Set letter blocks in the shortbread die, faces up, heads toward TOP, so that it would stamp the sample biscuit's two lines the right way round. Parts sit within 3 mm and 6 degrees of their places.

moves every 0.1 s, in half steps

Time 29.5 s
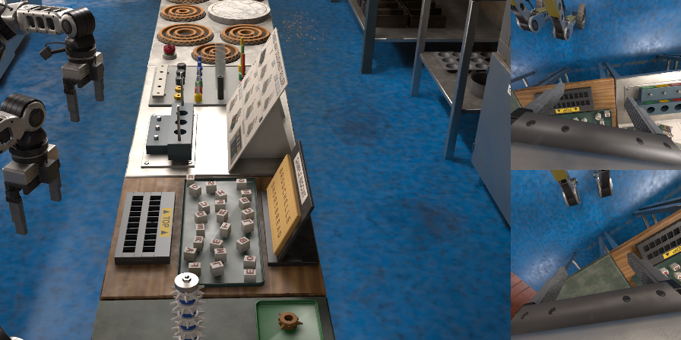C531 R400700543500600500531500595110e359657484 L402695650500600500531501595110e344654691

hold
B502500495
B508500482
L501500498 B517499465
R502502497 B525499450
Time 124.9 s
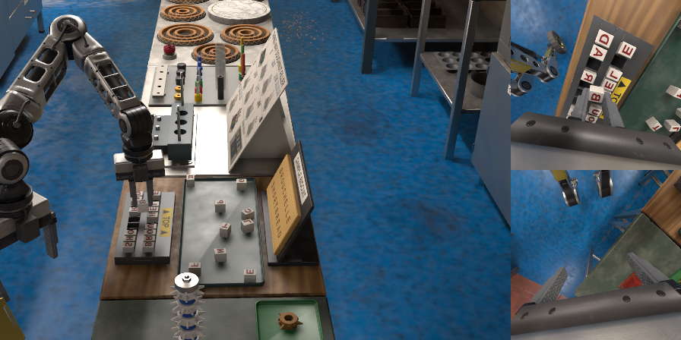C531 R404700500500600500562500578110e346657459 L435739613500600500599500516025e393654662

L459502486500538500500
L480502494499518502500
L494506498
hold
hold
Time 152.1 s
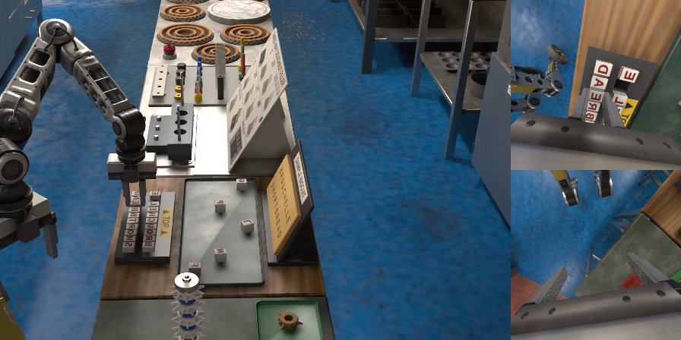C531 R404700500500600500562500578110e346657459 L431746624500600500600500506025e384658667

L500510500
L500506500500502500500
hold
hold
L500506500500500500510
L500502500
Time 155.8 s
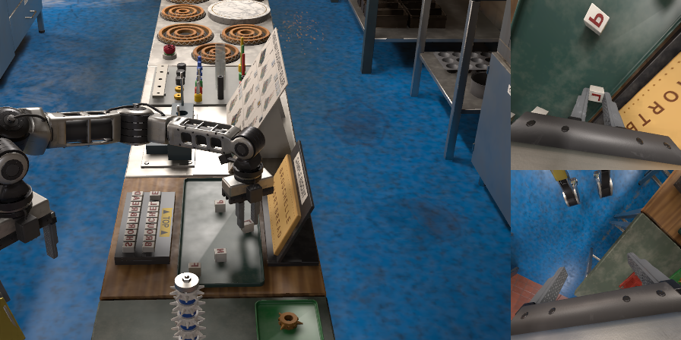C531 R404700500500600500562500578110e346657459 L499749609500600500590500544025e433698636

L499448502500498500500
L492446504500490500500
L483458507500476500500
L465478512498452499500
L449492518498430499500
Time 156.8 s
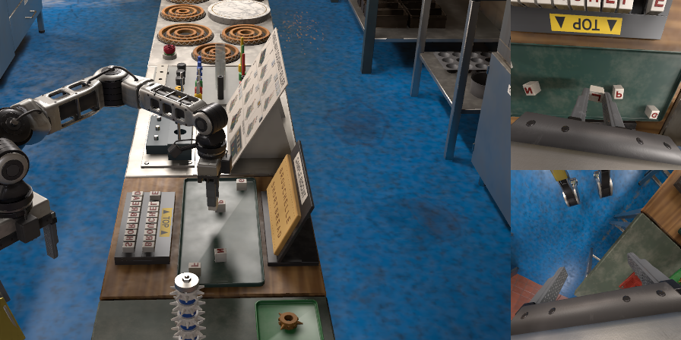C531 R404700500500600500562500578110e346657459 L476738618501600500504500600025e416680657

L422502528499392502500e436442536
L422502528498392499500
L422500528498394499500
L423500530499394502500
L425502528499394502500
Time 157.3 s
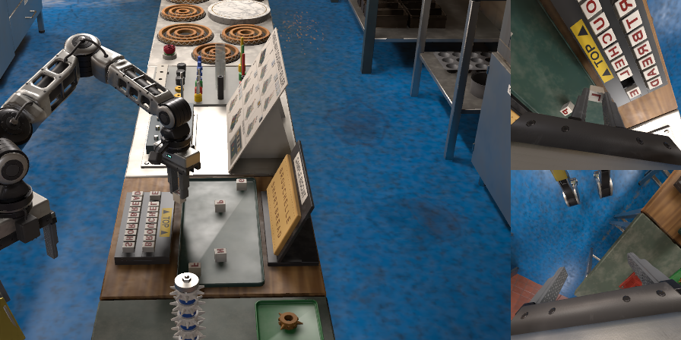C531 R404700500500600500562500578110e346657459 L456739625500600500419500559025e398664664

L431504525499404502500
L441502522500418500500e445468506
L458502515500440500500
L474502509500462500500
L489504505
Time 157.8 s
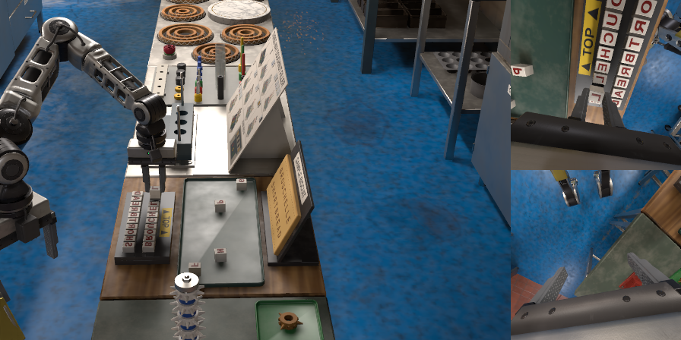C531 R404700500500600500562500578110e346657459 L442739630500600500400500498025e386656666

L496504502500496500500
L500504500
hold
hold
hold
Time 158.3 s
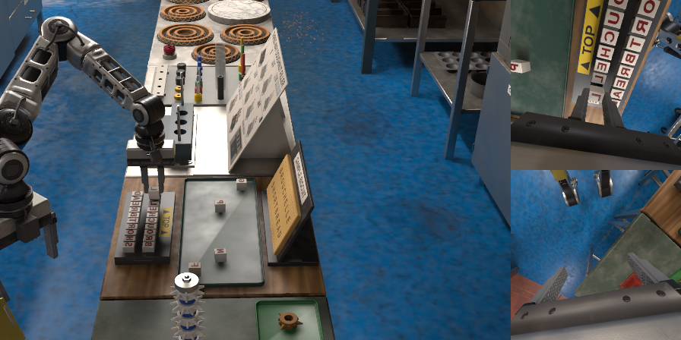C531 R404700500500600500562500578110e346657459 L442740631500600500400500496025e386656666

L500514500
L500526500
L500528500500496500500
L500524500
L500520500
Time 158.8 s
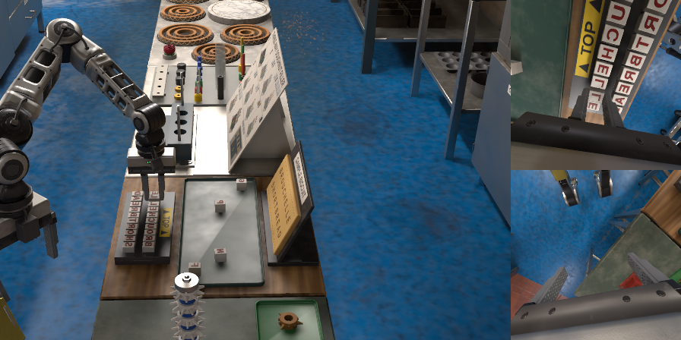C531 R404700500500600500562500578110e346657459 L442746631500600500400500494025e388657665

L500516500500502500500
L500510500500504500500
hold
hold
L500506500500500500510
L500502500
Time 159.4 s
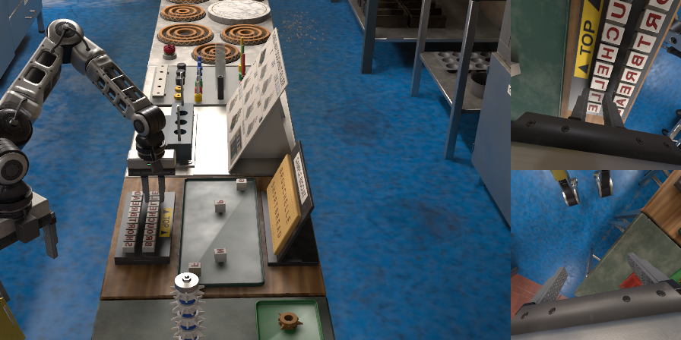C531 R404700500500600500562500578110e346657459 L442747631500600500400500495035e389657665

L500484500
L500458500
L500434500
L500418500500500500540
L499406502500500500540
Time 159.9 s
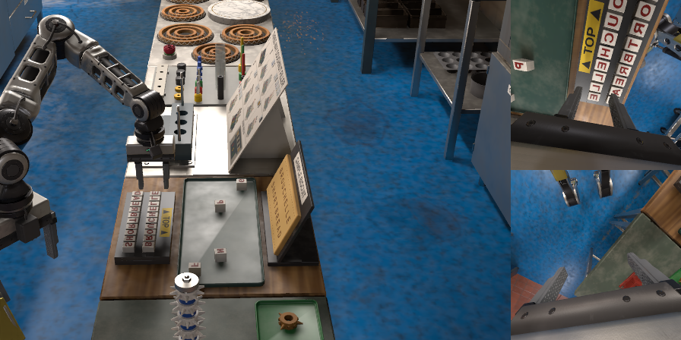C531 R404700500500600500562500578110e346657459 L442735630500600500400500495065e384654665

L499402502500500500540e471488499
L500410500499500502535e481492499
L500426500e490492498
L500452500e494494498
L502474501
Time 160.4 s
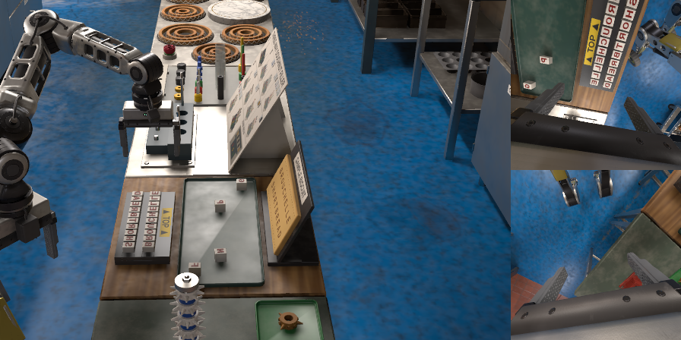C531 R404699500500600500562500578110e346656459 L442714631500600500400500495110e378651665

L500490500
L500496500
hold
hold
hold
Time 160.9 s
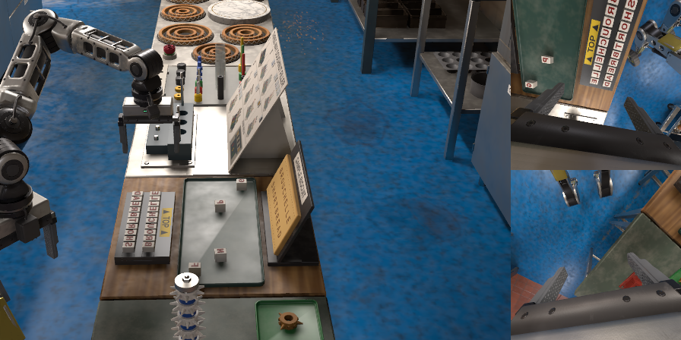C531 R404700500500600500562500578110e346656459 L442712631500600500400500496110e378651665

hold
hold
hold
hold
hold
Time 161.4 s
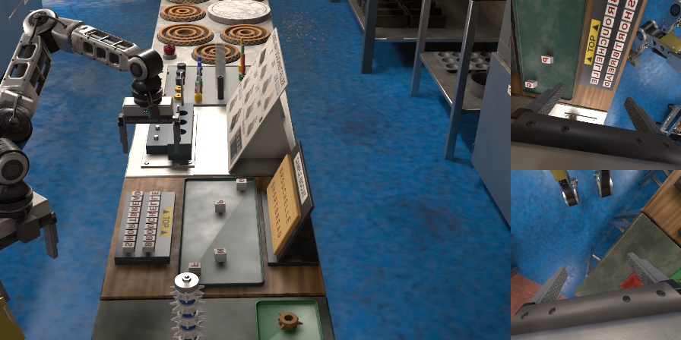C531 R404700500500600500562500578110e346656459 L442712631500600500400500495110e378651665

done
